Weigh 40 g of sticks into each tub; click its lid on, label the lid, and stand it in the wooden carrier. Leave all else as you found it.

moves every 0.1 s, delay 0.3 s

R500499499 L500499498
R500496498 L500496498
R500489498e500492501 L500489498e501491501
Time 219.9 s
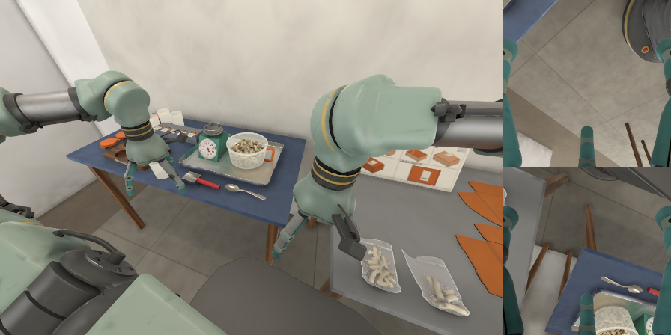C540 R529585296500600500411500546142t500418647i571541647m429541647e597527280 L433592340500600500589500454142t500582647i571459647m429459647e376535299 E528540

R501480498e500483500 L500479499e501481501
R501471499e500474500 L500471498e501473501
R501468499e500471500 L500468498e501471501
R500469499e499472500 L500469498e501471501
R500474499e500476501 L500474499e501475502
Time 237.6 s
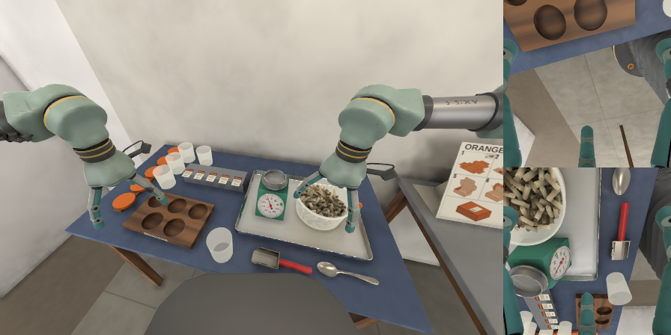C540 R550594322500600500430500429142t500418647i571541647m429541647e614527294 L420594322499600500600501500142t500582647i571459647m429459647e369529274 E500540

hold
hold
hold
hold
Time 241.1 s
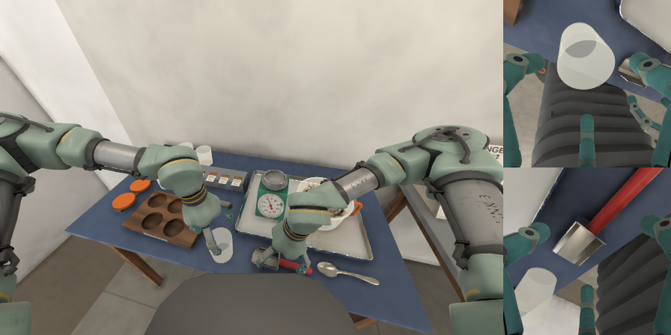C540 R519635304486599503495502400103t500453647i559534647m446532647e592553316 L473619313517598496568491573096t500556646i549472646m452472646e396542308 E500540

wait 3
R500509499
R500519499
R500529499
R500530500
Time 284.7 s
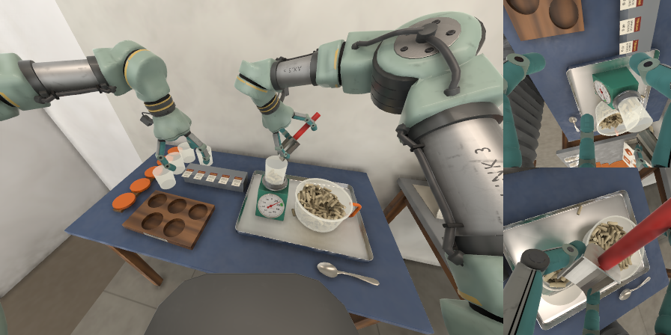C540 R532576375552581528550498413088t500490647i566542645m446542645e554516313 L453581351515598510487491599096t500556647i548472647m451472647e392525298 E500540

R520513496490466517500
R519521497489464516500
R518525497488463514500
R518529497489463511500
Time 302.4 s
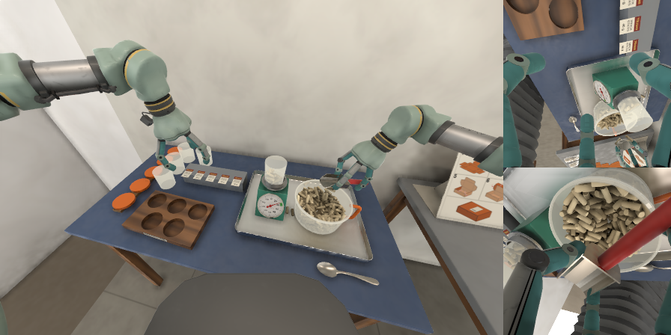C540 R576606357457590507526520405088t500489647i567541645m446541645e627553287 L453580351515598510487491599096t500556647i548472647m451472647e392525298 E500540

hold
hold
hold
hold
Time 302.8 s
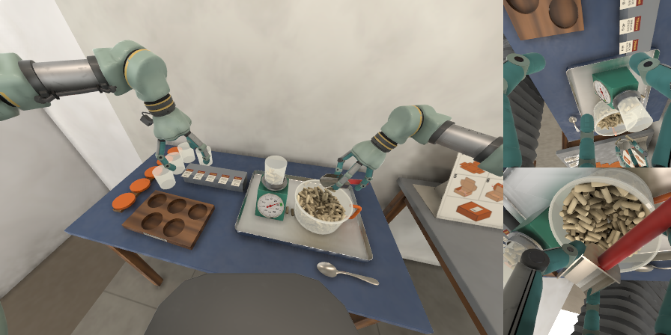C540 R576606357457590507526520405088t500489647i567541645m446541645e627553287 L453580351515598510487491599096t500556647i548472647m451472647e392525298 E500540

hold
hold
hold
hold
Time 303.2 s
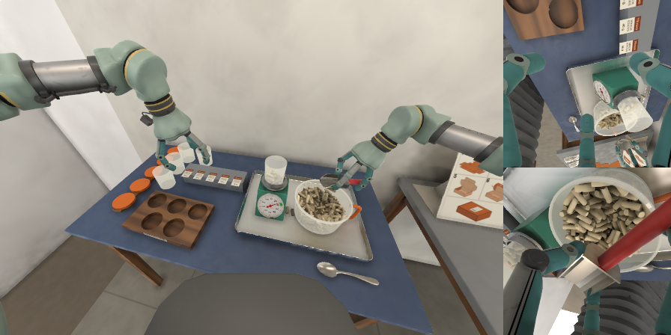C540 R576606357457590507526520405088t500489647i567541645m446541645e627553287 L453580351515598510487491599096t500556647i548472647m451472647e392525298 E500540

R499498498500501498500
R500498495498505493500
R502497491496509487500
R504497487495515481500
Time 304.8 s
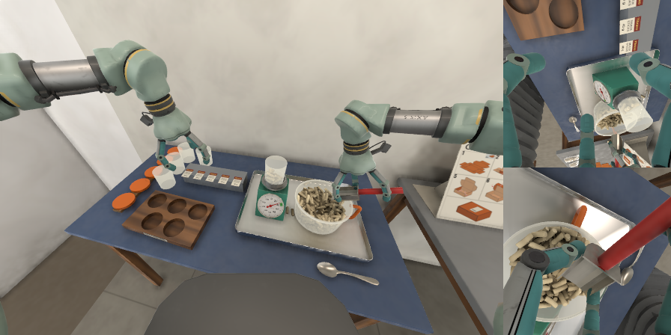C540 R584605342537592487468499405088t500489647i567541645m446541645e612536300 L453580351515598510487491599096t500556647i548472647m451472647e392525298 E500540

R492533503
R487545509
R486547511
R487539511
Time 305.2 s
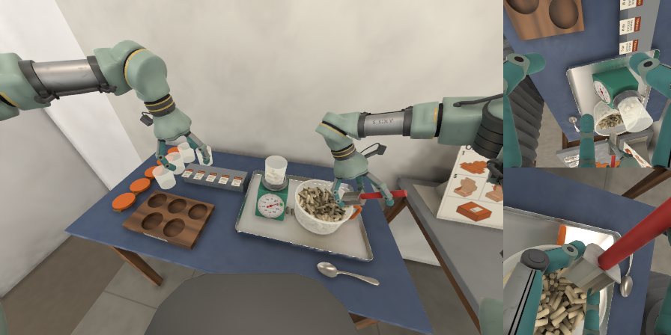C540 R585608339553580474452503412088t500489647i567541645m446541645e601533307 L453580351515598511487491599096t500556647i548472647m451472647e392525298 E500540

R487531510
R488525509
R488523508
R489518508500500500500
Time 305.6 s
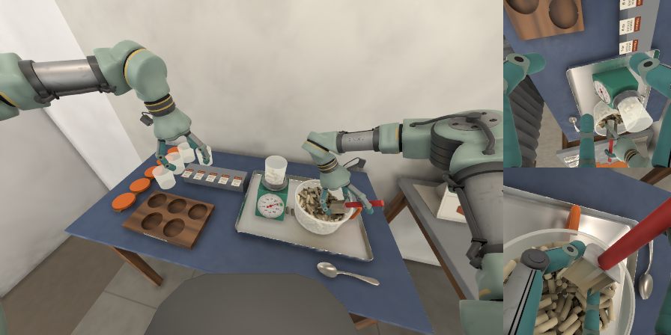C540 R581623343554580473452503412088t500489647i567541645m446541645e595544313 L453580351515598510487491599096t500556647i548472647m451472647e392525298 E500540

R488513509499500499500
R488505509500500501500
R488500509503500503500
R489495509506500506500
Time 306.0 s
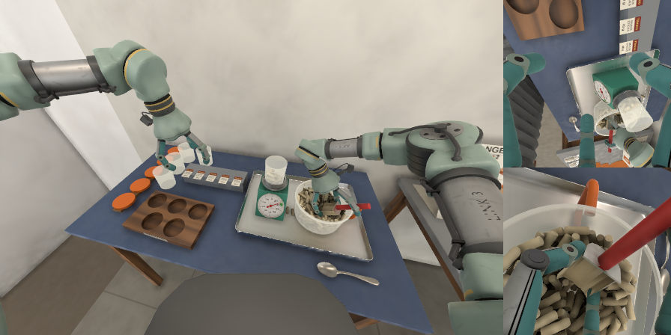C540 R577630346554580473452503412088t500489647i567541645m446541645e590551317 L453580351515598511487491599096t500556647i548472647m451472647e392525298 E500540

R490493509508500508500
R490490508510500511500
R493488506511500512500
R496486502513500514500
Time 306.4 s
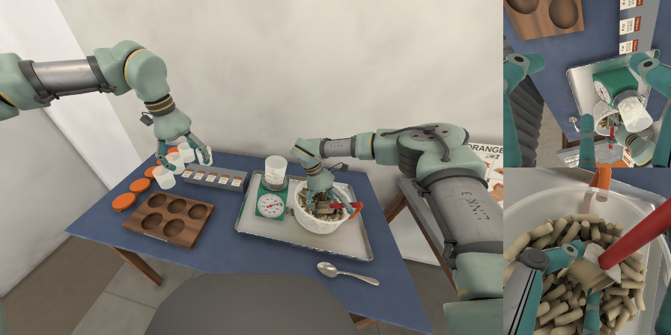C540 R573631350551582475452503412088t500489647i567541645m446542645e587553318 L453580351515598510487491599096t500556647i548472647m451472647e392525298 E500540

R501484499513500515500
R504482495515500517500
R508482493516500518500
R511483490518500521500
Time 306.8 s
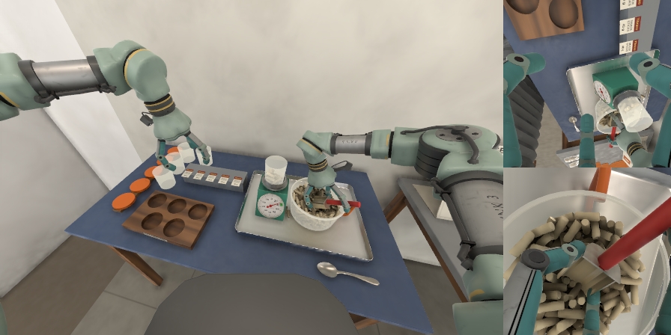C540 R570628352539591486451508413088t500489647i567541645m446542645e594552315 L453580351515598510487491599096t500556647i548472647m451472647e392525298 E500540

R514485487520500524500
R517486483523500527500
R519486482523498528500
R513480493517488523500
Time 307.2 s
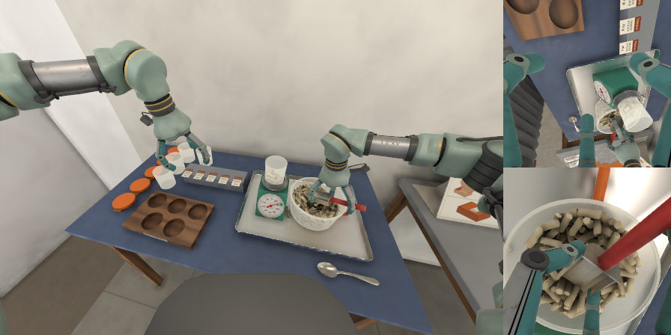C540 R572623350518598505449513415088t500489647i567541645m446541645e611552304 L453580351515598510487491599096t500556647i548472647m451472647e392525298 E500540

R503474508510476516500
R494471520505466509500
R492473524503462507500
R493477522502461506500
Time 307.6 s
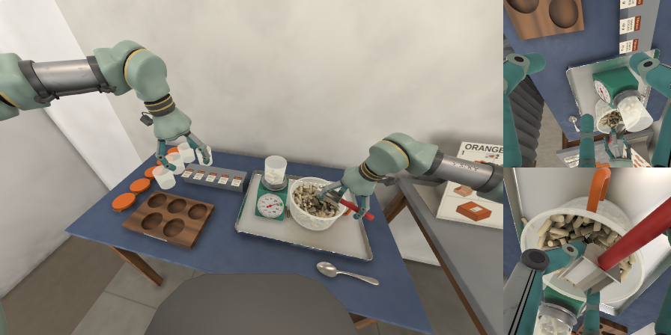C540 R576618348487595528450518415088t500489647i567541645m446541645e631559282 L453580352515598511487491599096t500556647i548472647m451472647e391525299 E500540

R495481518502462506500
R496486515501462505500
R497490513501463504500
R497493509500473503500
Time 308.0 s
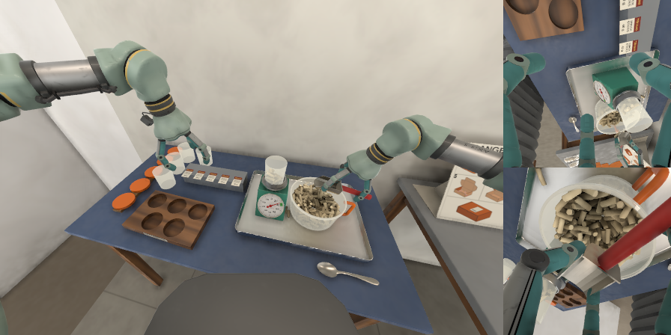C540 R574609355468592521489518402088t500489647i567541645m446541645e631558282 L453581352515598510487492599096t500556647i548472647m451472647e392525298 E500540

R498496504
hold
hold
hold
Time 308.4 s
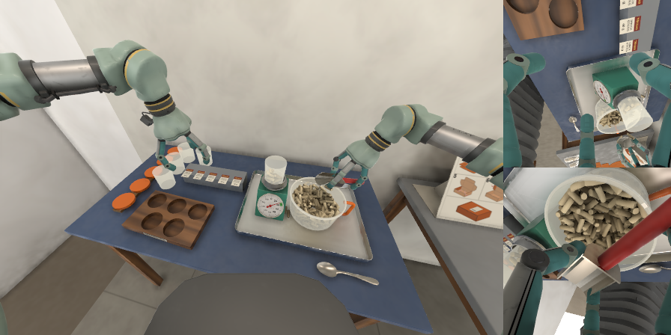C540 R572606359458590507525519405088t500489647i567541645m446541645e626556289 L453580351515598511487491599096t500556647i548472647m451472647e392525298 E500540

hold
hold
hold
hold
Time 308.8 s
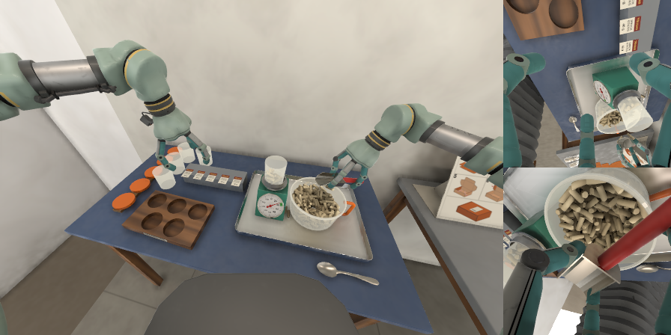C540 R572606359457590506527519406088t500489647i567541645m446541645e625556290 L453580351515598511487491599096t500556647i548472647m451472647e392525298 E500540

hold
hold
hold
hold
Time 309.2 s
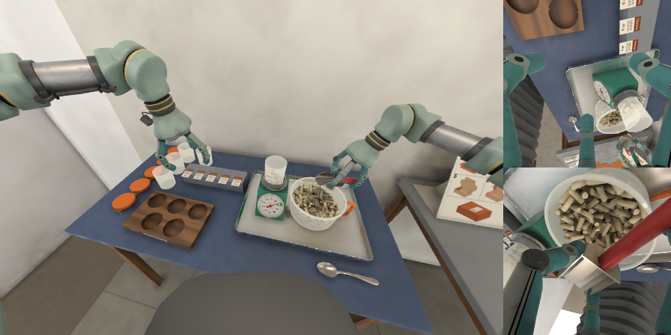C540 R573606359457590506526519405088t500489647i567541645m446541645e625556290 L453580351515598510487491599096t500556647i548472647m451472647e392525298 E500540

hold
hold
hold
hold
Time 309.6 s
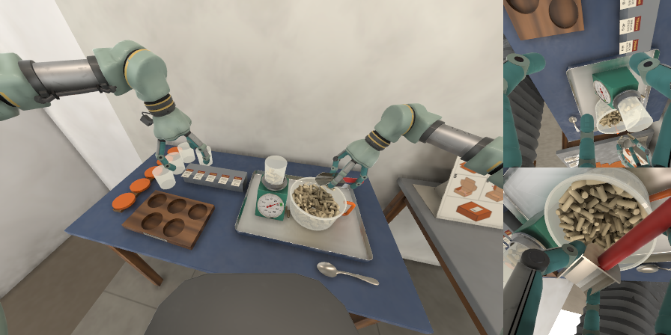C540 R573606359457590506526519405088t500489647i567541645m446541645e625556290 L453580351515598510487491599096t500556647i548472647m451472647e392525298 E500540

hold
hold
hold
hold
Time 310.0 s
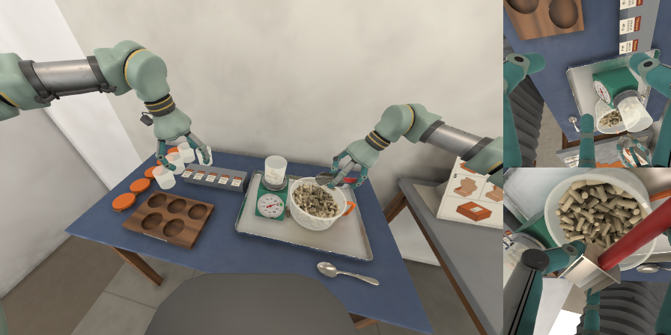C540 R573606359457590506526519405088t500489647i567541645m446541645e625556290 L453580351515598510487491599096t500556647i548472647m451472647e392525298 E500540

hold
hold
hold
hold
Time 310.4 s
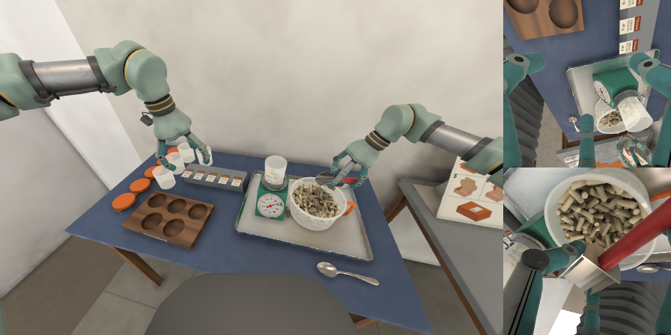C540 R573606359457590506526519405088t500489647i567541645m446541645e625556290 L453580351515598510487491599096t500556647i548472647m451472647e392525298 E500540

hold
hold
hold
hold
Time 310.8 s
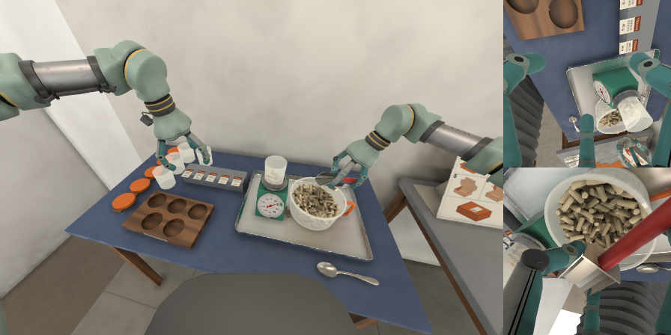C540 R573606359457590506526519405088t500489647i567541645m446541645e625556290 L453580351515598510487491599096t500556647i548472647m451472647e392525298 E500540

hold
hold
hold
hold
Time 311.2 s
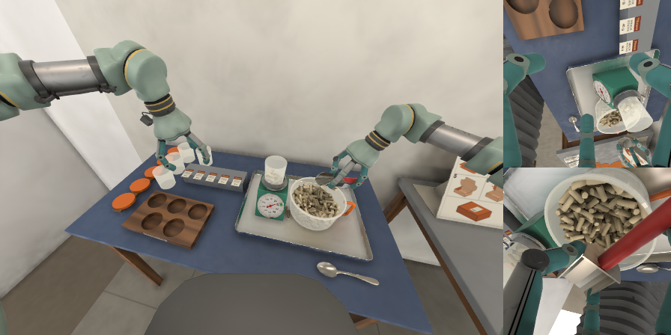C540 R573606359457590506526519405088t500489647i567541645m446541645e625556290 L453580351515598510487491599096t500556647i548472647m451472647e392525298 E500540

hold
hold
hold
hold
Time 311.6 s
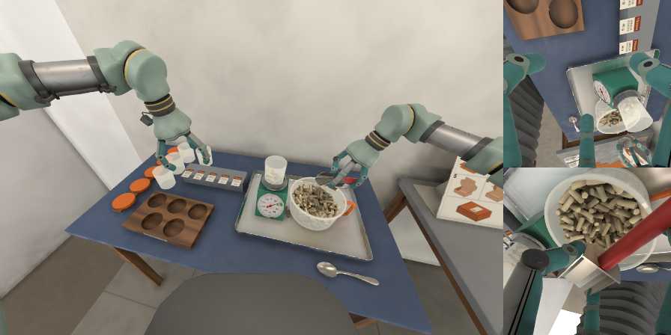C540 R573606359457590506526519405088t500489647i567541645m446541645e625556290 L453580351515598510487491599096t500556647i548472647m451472647e392525298 E500540

hold
hold
hold
hold
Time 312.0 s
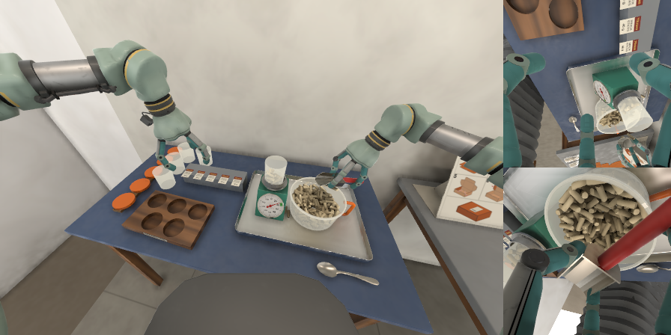C540 R573606359457590506526519405088t500489647i567541645m446541645e625556290 L453580351515598510487491599096t500556647i548472647m451472647e392525298 E500540

hold
hold
hold
hold
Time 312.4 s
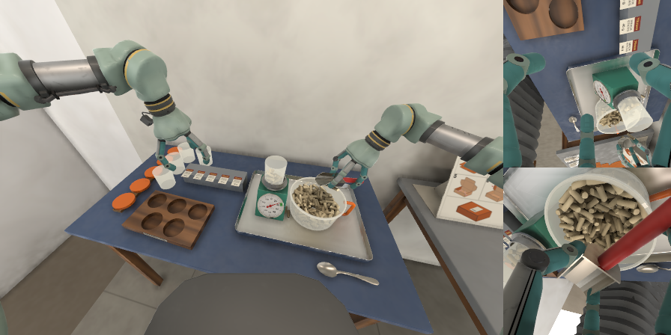C540 R573606359457590506526519405088t500489647i567541645m446541645e625556290 L453580351515598510487491599096t500556647i548472647m451472647e392525298 E500540

hold
hold
hold
R496498501504494497500
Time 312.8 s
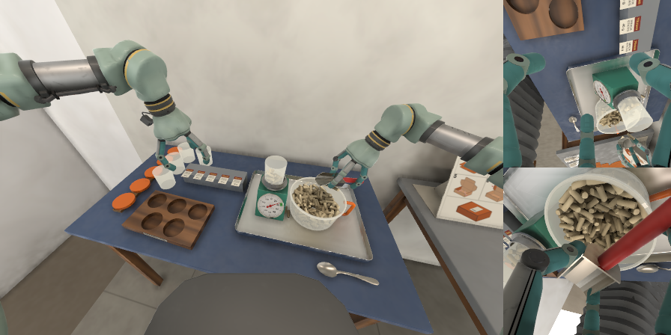C540 R573606359457590506526519405088t500489647i567541645m446541645e625556290 L453580351515598510487491599096t500556647i548472647m451472647e392525298 E500540

R492498503509487495500
R487498505514479492500e492492509
R485498506517474491500
R483497507518472490500
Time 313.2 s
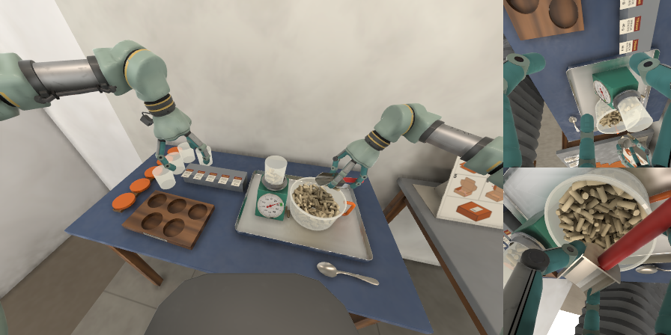C540 R572606359458590507527520406088t500489647i567541645m446541645e625556290 L453580351515598510487491599096t500556647i548472647m451472647e392525298 E500540

R483497507518471490500
R483498507519472489500
R483498507519471490500
R483498506519471490500
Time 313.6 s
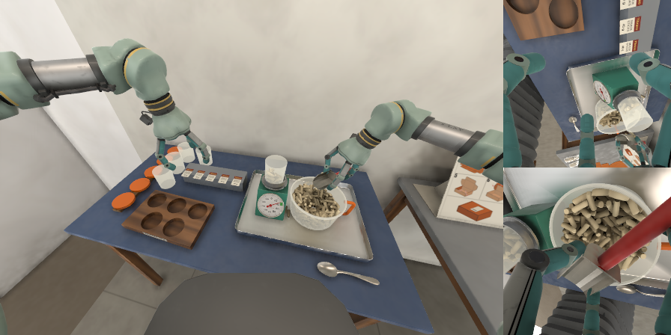C540 R568606362464593512554531422088t500489647i567541645m446541645e624553292 L453580351515598510487491599096t500556647i548472647m451472647e392524298 E500540

R484497506519471490500
R484498507519472490500
R484498507519472490500
R484498507519472490500
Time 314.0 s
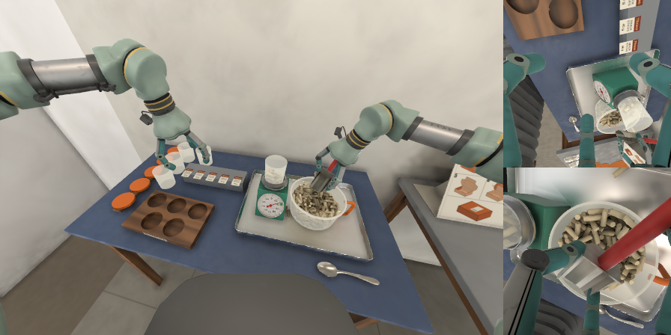C540 R562605365470593523582537457088t500489647i567541645m446541645e622552294 L453580351515598510487491599096t500556647i548472647m451472647e392524298 E500540

R484498507519471489500
R484498507519471489500
R484498507519471489500
R484498507518472490500
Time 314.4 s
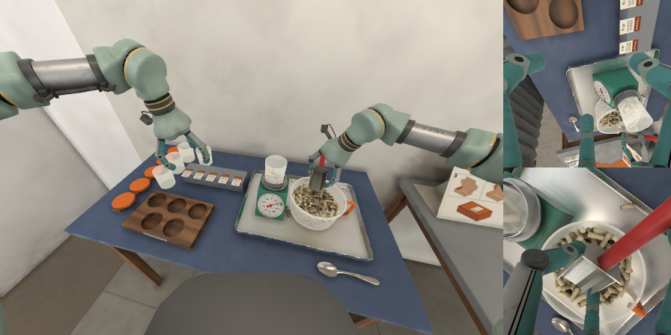C540 R557605368471590534595532495088t500489647i567541645m446541645e621552295 L453580351515598510487491599096t500556647i548472647m451472647e392524298 E500540

R485498507518472490500
R486499506516475491500
R489502504514479493500
R495516496509486496500
